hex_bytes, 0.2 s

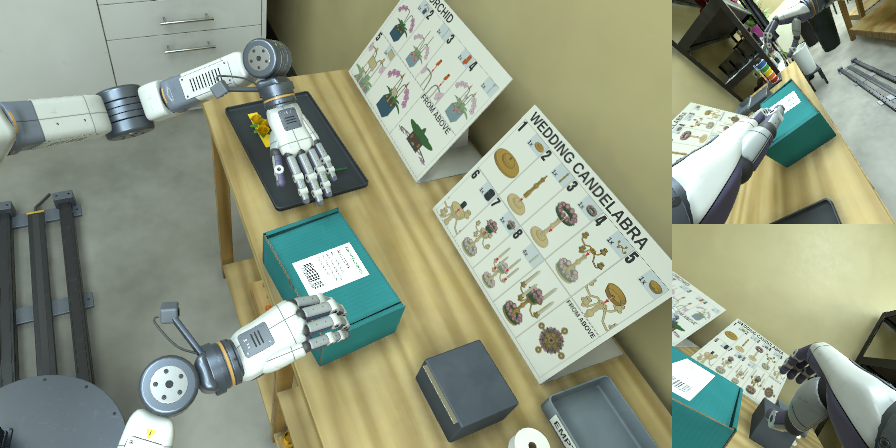R 56 709 390, 70 62 37, 54 -79 29, 51, tips 16 13 124, 21 79 125, 4 79 125, -13 80 121, -27 82 109. L -3 775 736, 9 98 -16, -47 18 86, 29, tips 55 -104 74, 26 -143 97, 3 -152 103, -18 -144 98, -40 -123 85. Base. Camera 1718, 9 77 63, 99 -11 0

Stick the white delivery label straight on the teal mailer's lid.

79C8037728008008007A380080080080080080080080080080080080080080080084A95F71E800800800B2680080080080080080080C7FE7FA800800800800800800800800800
